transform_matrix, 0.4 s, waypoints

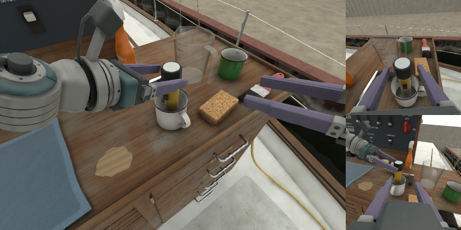R 387 -87 1048, 49 83 -26, 86 -51 0, 52. L 441 75 1016, 79 -45 -42, -50 -87 0, 64. Camera 175 14 1219, 63 12 -77, 19 -98 0
right matrix: 0.131 0.863 0.488 0.387 0.223 -0.505 0.834 -0.087 0.966 -0.001 -0.258 1.048; gripper: 0.052
left matrix: 0.366 -0.499 0.785 0.441 -0.213 -0.866 -0.452 0.075 0.906 -0.002 -0.423 1.016; gripper: 0.064

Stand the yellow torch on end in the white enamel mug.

right matrix: 0.131 0.863 0.488 0.387 0.224 -0.506 0.833 -0.087 0.966 0.000 -0.260 1.048
left matrix: 0.366 -0.500 0.785 0.381 -0.214 -0.866 -0.452 0.109 0.906 -0.002 -0.424 1.037
